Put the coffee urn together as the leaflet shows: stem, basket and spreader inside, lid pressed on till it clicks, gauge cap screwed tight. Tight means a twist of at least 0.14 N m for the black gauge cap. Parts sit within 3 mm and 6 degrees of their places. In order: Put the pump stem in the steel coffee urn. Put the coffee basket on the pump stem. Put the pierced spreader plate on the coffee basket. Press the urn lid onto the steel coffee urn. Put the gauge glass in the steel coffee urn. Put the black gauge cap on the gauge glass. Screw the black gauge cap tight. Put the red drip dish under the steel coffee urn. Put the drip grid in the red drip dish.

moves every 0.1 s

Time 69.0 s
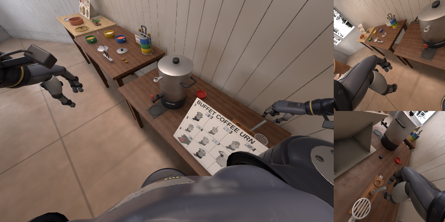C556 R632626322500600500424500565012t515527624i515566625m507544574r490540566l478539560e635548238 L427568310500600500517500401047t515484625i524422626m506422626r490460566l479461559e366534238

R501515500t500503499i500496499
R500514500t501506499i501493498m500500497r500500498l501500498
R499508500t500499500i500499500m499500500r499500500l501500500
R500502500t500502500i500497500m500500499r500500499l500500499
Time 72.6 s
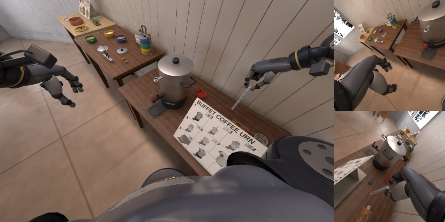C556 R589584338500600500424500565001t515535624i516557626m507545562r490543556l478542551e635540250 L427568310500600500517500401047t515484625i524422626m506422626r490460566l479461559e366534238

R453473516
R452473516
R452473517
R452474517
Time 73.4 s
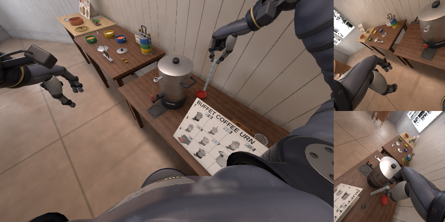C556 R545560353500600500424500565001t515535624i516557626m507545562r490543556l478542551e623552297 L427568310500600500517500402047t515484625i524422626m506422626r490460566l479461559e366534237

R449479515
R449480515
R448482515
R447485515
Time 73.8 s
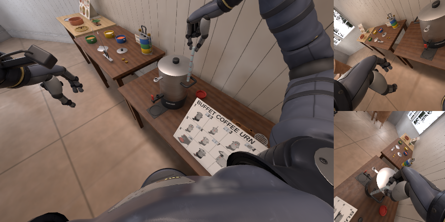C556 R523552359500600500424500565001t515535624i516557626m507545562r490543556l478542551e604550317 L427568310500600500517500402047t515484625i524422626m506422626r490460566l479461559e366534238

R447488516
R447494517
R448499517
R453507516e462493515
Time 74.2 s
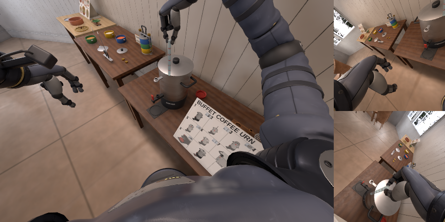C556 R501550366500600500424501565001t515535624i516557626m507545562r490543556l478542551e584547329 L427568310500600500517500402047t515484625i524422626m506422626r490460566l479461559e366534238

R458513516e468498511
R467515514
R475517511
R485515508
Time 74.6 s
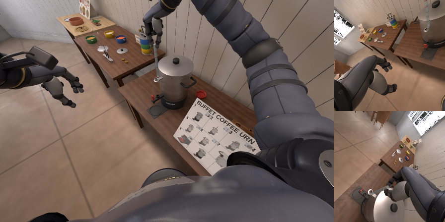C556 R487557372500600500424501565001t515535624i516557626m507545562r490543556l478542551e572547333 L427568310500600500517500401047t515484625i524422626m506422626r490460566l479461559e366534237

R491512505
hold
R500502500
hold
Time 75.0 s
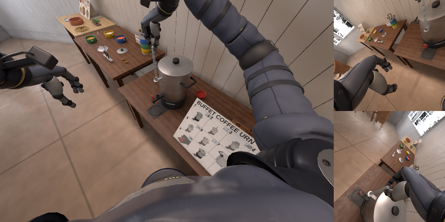C556 R486560372500600500424500565001t515535624i516557626m507545562r490543556l478542551e571549333 L427568310500600500517500401047t515484625i524422626m506422626r490460566l479461559e366534237

R500500500
hold
hold
R500501500
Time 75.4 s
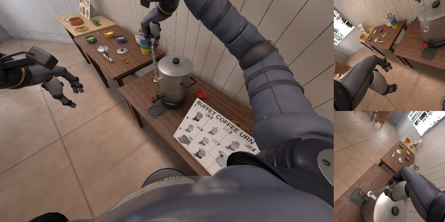C556 R486560373500600500424500565001t515535624i516557626m507545562r490543556l478542551e571549333 L427568310500600500517500401047t515484625i524422626m506422626r490460566l479461559e366534237

R500503500
R500504501
R500505501
R500506500
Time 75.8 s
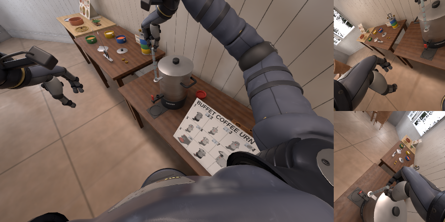C556 R485561373500600500424500565001t515535624i516557626m507545562r490543556l478542551e571550333 L427568310500600500517500401047t515484625i524422626m506422626r490460566l479461559e366534237

R500507500
R500506500
R500504500
R500502500
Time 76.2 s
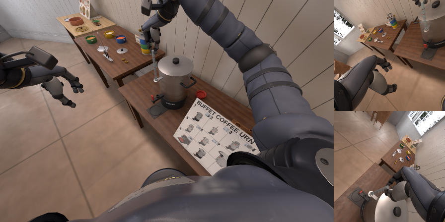C556 R485564373500600500424500565001t515535624i516557626m507545562r490543556l478542551e571551333 L427568310500600500517500401047t515484625i524422626m506422626r490460566l479461559e366534237

hold
hold
hold
R501508498
R502518497501500501500
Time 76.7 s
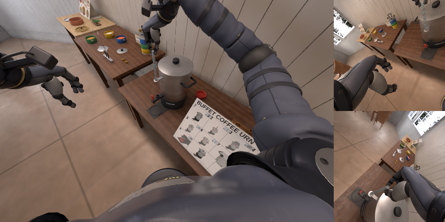C556 R486565373500600500424500565001t515535624i516557626m507545562r490543556l478542551e572552333 L427568310500600500517500401047t515484625i524422626m506422626r490460566l479461559e366534237

R502526498
R501530499
R500534500
R500537500
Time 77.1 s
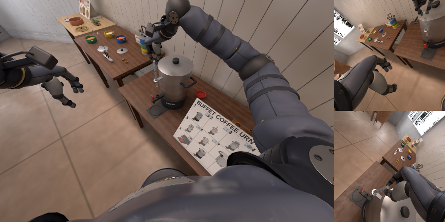C556 R486578372499600501424499565001t515535624i516557626m507545562r490543556l478542551e575560332 L427568310500600500517500401047t515484625i524422626m506422626r490460566l479461559e366534237

R500538500e507517496
R500536500e507514496
R500528500
R500519499
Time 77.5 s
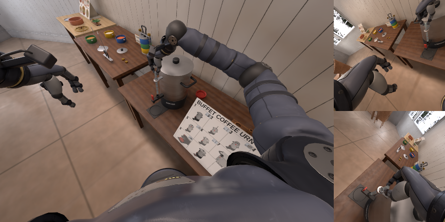C556 R486592372499600501424499565001t515535624i516557626m507545562r490543556l478542551e578565330 L427568310500600500517500402047t515484625i524422626m506422626r490460566l479461559e366534237

R500513499
R500511500
R500510500
R500509500
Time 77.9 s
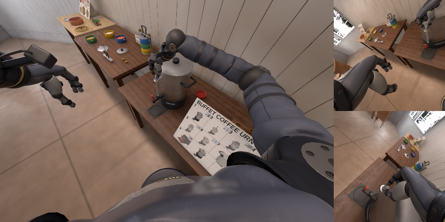C556 R486597372499600501424499565001t515535624i516557626m507545562r490543556l478542551e578568329 L427568310500600500517500401047t515484625i524422626m506422626r490460566l479461559e366534238

R500506500
hold
hold
Rt501504499i501495499
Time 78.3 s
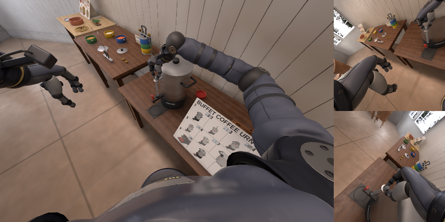C556 R486598372499600501424498565001t515535624i516557625m507545562r490543556l478542551e578569329 L427568310500600500517500401047t515484625i524422626m506422626r490460566l479461559e366534238

Rt501500500i500499500
Rt500499500i500501500
Rt500497500i500503500
Rt500497500i500504500
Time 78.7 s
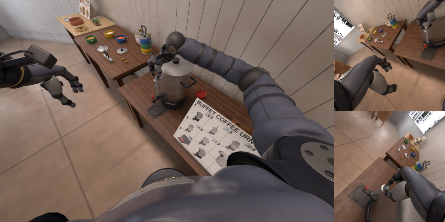C556 R486598372499600501424499565004t516533624i516558626m507545562r490543556l478542551e578569329 L427568310500600500517500401047t515484625i524422626m506422626r490460566l479461559e366534238

Rt500492500i499510500m500500502r500499502l500499501
Rt500495500i499510499m500497504r500498506l501497503
Rt499497500m500500506r500499505l500499504
Ri500501500m500499507r500499503l500499503
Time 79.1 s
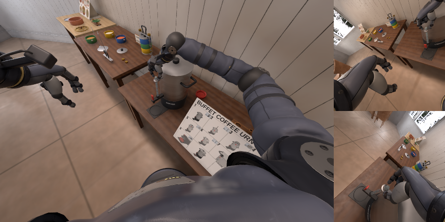C556 R486599372499600501424499565014t515527624i515568625m507543566r490541560l478540553e578569329 L427568310500600500517500401047t515484625i524422626m506422626r490460566l479461559e366534237

Rm500500506r500500502l501499505
Rm500500502r500500502
Rm499500502r500500502l501500504
Rm499500502r500500502l500500502
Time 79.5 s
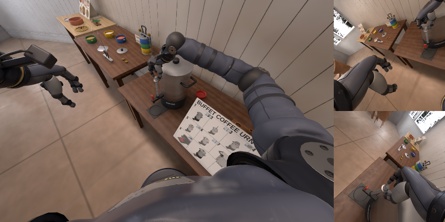C556 R486599372499600501424499565014t515527624i515568625m506543572r490541563l479539559e578569329 L427568310500600500517500401047t515484625i524422626m506422626r490460566l479461559e366534238

Rr500500502
R500494500m500500502r500500502
R500484500
R500473500
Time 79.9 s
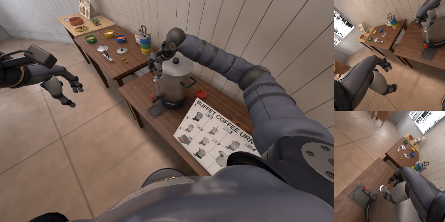C556 R486594372499600501424499565014t515527624i515568625m506543574r490541565l479539560e578567329 L427568310500600500517500401047t515484625i524422626m506422626r490460566l479461559e366534237

R500465499
R500464499
R500471500
R500482500
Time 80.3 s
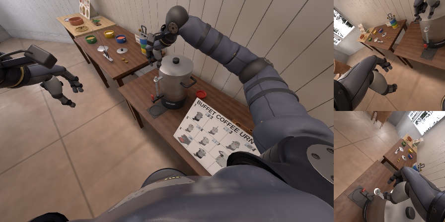C556 R486581372499600501424498565014t515527624i515568625m506543574r490541565l479539560e576561331 L427568310500600500517500401047t515484625i524422626m506422626r490460566l479461559e366534238

R500492500
hold
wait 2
Rt500499500i500502500m500501501
Rt500491502i500510502m500501510
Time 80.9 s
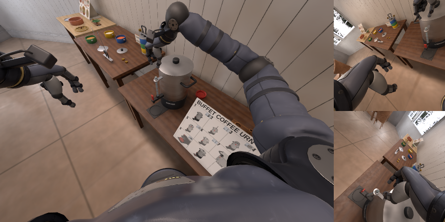C556 R486580372499600501424499565015t515526624i516569626m506543575r490541565l479539560e576560331 L427568310500600500517500401047t515484625i524422626m506422626r490460566l479461559e366534238

Rt500477502i502523502m499513534
Rt501471500i506531499m497544547
Rt500471497i506525497m498555537
Ri506515497m501546516
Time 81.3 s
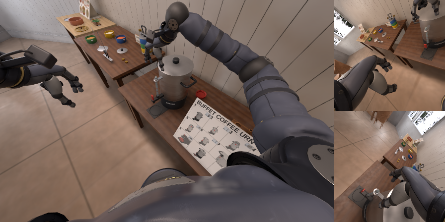C556 R486580372499600501424499565088t515493624i521603625m504590626r490541565l479539560e576560331 L427568310500600500517500401047t515484625i524422626m506422626r490460566l479461559e366534238

Rm502524502
Rt500497499m502510499
hold
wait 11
R502498500t500502501i500498501m500499500
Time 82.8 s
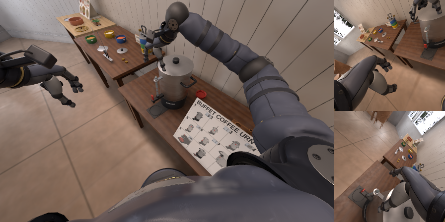C556 R486580372499600501424499565096t515488623i524605625m506606625r490541565l479539560e576560331 L427568310500600500517500401047t515484625i524422626m506422626r490460566l479461559e366534238

R508491497t500514502i500490501m500491500
R517485493t500517502i500488501m500488500
R532488488500499500500t500513500i500489500m500488500
R544496484500498500500t500509499i500490499m500488500e543499483
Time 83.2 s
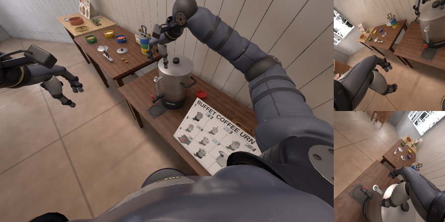C556 R493576370499600501423499564075t515504625i524592626m506594625r490541566l479539560e582559329 L427568310500600500517500401047t515484625i524422626m506422626r490460566l479461559e367534237

R551505482499498500500t500510500i500490500m500488500
R553510482499498499500t500507500i500490500m500489500
R552514482499498499500t500505500i500495500m500495500
R550515483500497500500t500500499i500500499m501500500
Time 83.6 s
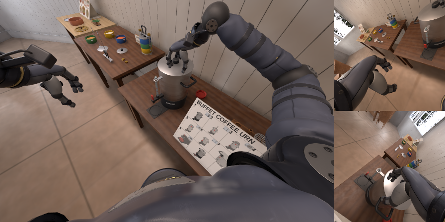C556 R515579362499600501422499562053t515513624i523581626m506581625r490541566l479539560e603560318 L427568310500600500517500401047t515484625i524422626m506422626r490460566l479461559e366534237

R550517483499497500500t500505500i500498500m500498500r500500499l500500499
R550519483499498500500t500501500i500498500m500498500r500500501l501500500
R548523484499498500500t500503500i500497500m500497499r500499500
R546528486499497499500t500499500i500499500m500499500r500500501l500500501
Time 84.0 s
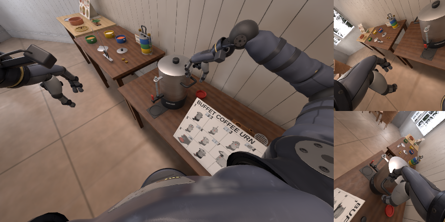C556 R536587355499600501419499559049t515515624i523579625m506580625r490540566l479539559e621559299 L427568310500600500517500401047t515484625i524422626m506422626r490460566l479461559e366534237

R543532488i500501500
R540536491500498500500i500501500
R536541495500497500500
R531546498
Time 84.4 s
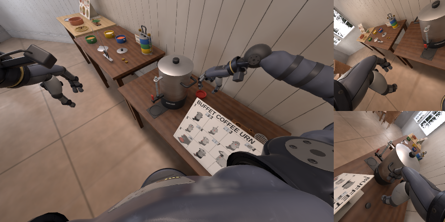C556 R553602351500600501417499556050t515514624i523579625m506579625r490540566l478539560e630553283 L427568310500600500517500401047t515484625i524422626m506422626r490460566l479461559e366534238

R525550502499498500500
R520552505499498500500
R516553507500498500500
R513553507501498500500
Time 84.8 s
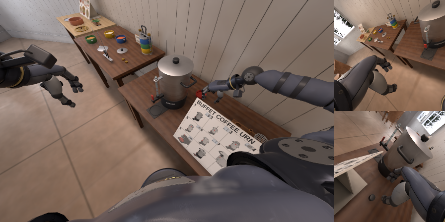C556 R562624353499600500416500554050t515514624i523579625m506579625r490540566l478539560e631555282 L427568310500600500517500401047t515484625i524422626m506422626r490460566l479461559e366534237

R510554505500498499500
R508554504500498499500
R505553503e491520514
R503550502
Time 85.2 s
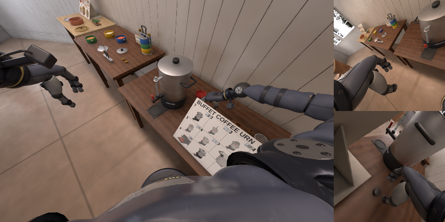C556 R566648355500600499414500551050t515514624i523579625m506579625r490540566l478539560e628563287 L427568310500600500517500401047t515484625i524422626m506422626r490460566l479461559e366534237

R501540501501499500500
R501529499
R501514500
hold
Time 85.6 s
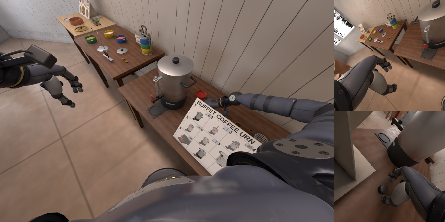C556 R566661355500600500414500551050t515514624i523579625m506579625r490540566l478539560e625569290 L427568310500600500517500401047t515484625i524422626m506422626r490460566l479461559e366534237

hold
hold
hold
R500507500t500504500i500496500m500496500
R500514500t500505500i500495500m500495500
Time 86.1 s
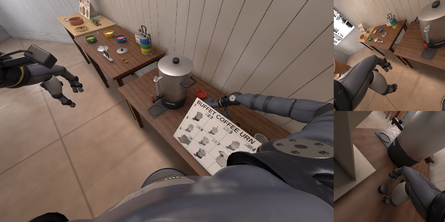C556 R566661355500600500414500551049t515515624i523579625m506578625r490540566l478539560e625570290 L427568310500600500517500401047t515484625i524422626m506422626r490460566l479461559e366534238

R499517500t500505500i500495500m500495500
R500514500t500502500i500499500m500499500l500500499
R500509500t501508499i500496500m500496499r500500498l500501498
Rt500502500i500499500m500498500r500499500l501500500
